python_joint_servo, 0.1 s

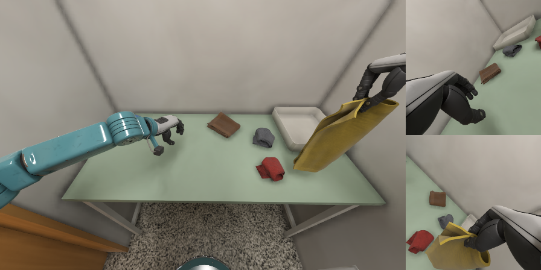R joints 67 88 -28 120 84 -88 33, 416 -417 1163, 1 0 -100, 100 -6 1, 0, tips 15 35 125, 21 49 125, 3 48 124. L joints 71 39 -75 110 38 -52 43, 542 62 955, 21 -15 -97, -79 55 -26, 36, tips 15 -21 124, 21 -72 125, 4 -72 126. Torso joints 309. Base. Head -5 46. Camera 148 -7 1365, 69 -6 -72, -9 -100 0
right.servo_j([1.174, 1.543, -0.484, 2.092, 1.473, -1.529, 0.579])
right.gripper.move(0.000)
right.move_thumb(0.015, 0.035, 0.125)
right.move_index(0.021, 0.049, 0.125)
right.move_middle(0.003, 0.048, 0.124)
left.servo_j([1.231, 0.676, -1.302, 1.914, 0.661, -0.913, 0.743])
left.gripper.move(0.036)
left.move_thumb(0.015, -0.021, 0.124)
left.move_index(0.021, -0.072, 0.125)
left.move_middle(0.004, -0.072, 0.126)
torso.move(0.309)
base.move(0.000, 0.000, 0.000)
head.move(-0.088, 0.803)

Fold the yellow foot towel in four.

right.servo_j([1.162, 1.761, -0.584, 2.086, 1.592, -1.347, 0.483])
right.move_thumb(0.019, 0.072, 0.108)
right.move_index(0.018, 0.026, 0.113)
right.move_middle(0.005, 0.038, 0.120)
left.servo_j([1.231, 0.678, -1.302, 1.914, 0.662, -0.912, 0.741])
left.move_index(0.021, -0.073, 0.125)
left.move_middle(0.004, -0.072, 0.125)
